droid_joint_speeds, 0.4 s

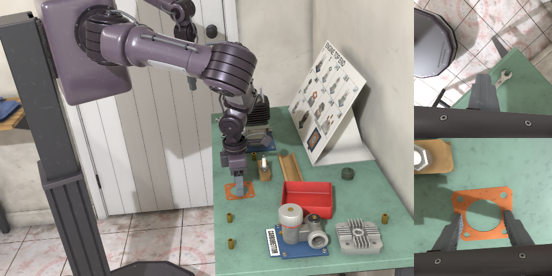R joints 77 55 -119 111 -54 -20 162, 349 -242 17, 0 0 -100, -36 -93 0, 58. L joints 107 53 -126 112 -65 1 -109, 426 251 151, 0 0 -100, 97 25 0, 0. Torso joints 810. Base. Camera -99 -1223 755, 31 83 -47, 91 -41 -11

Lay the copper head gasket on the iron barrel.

[-0.03, -0.02, 0.00, -0.05, 0.03, 0.00, -0.03, 0.47, 0.00, -0.01, 0.00, -0.01, 0.00, 0.00, 0.00, 1.00, 0.000, 0.000, 0.000, 0.000]
